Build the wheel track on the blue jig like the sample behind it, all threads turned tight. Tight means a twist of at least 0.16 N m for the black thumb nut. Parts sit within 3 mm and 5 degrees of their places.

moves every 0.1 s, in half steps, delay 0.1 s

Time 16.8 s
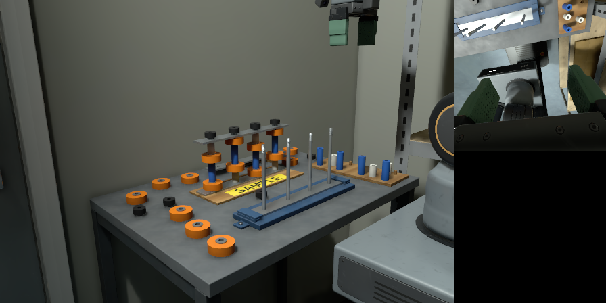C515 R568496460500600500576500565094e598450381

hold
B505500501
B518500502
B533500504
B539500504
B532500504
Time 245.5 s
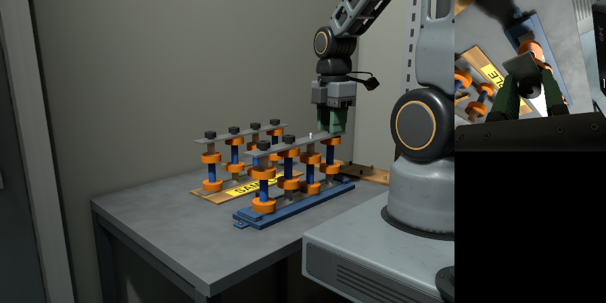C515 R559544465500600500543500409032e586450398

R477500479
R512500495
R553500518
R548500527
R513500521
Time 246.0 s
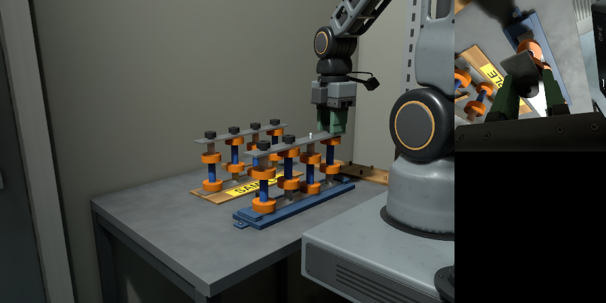C515 R559544465500600501543501410033e586450397

R463500499
R439502480
R467500484
R509500498500500500482
R522500504
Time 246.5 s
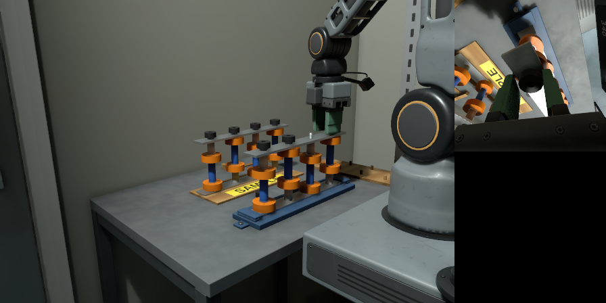C515 R556545465500600500543500410032e585450399

R512500502
hold
hold
hold
hold
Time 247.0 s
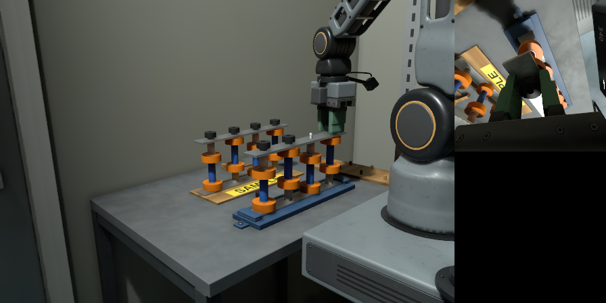C515 R559545466500600500543500410026e585450398

hold
R500500500500530500500
R500500500500556500500
R500500500502546501500
hold
hold
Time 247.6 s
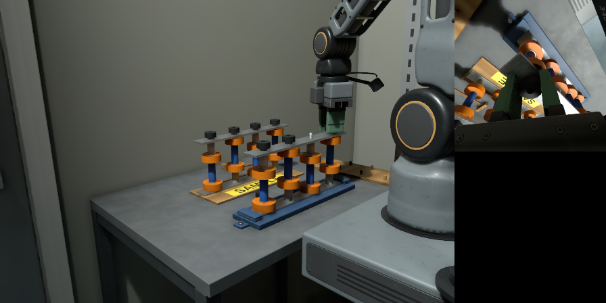C515 R559545466500600500518500402027e585450398

hold
R502500501500502500513
hold
hold
R500498500
hold
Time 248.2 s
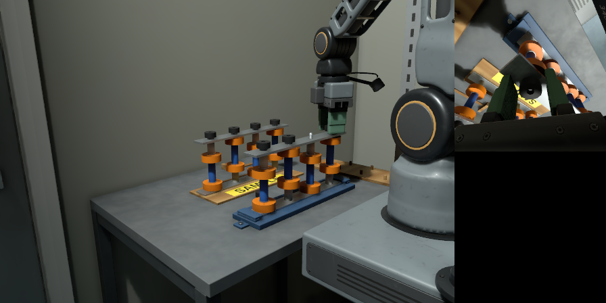C515 R560545466500600500518500402039e585450398

hold
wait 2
R500484500
R500462500
R500432500
R496414499
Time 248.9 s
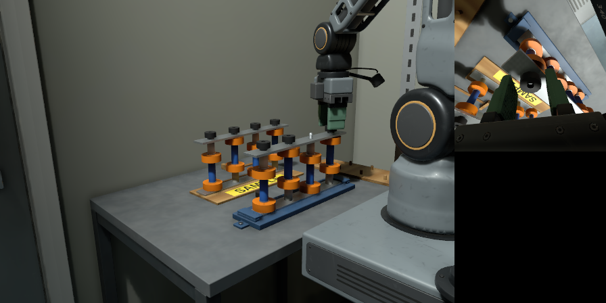C515 R559541466500600500517500402039e586450396

R476414495
R451430489
R422456483
R404476477500494500500
R417492479498466499500
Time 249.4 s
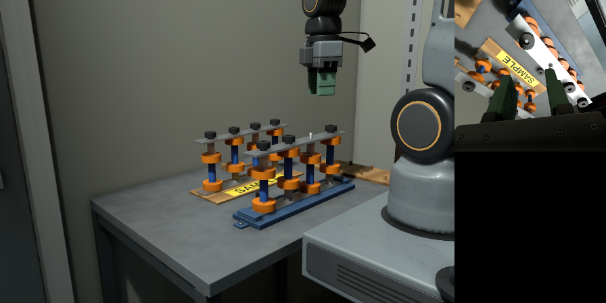C515 R550522463500600501517501402039e589451391

R441500487498434501500
R461504492499410502500
R471504493499400502500
R477504493500398500500
R478506496500396500500
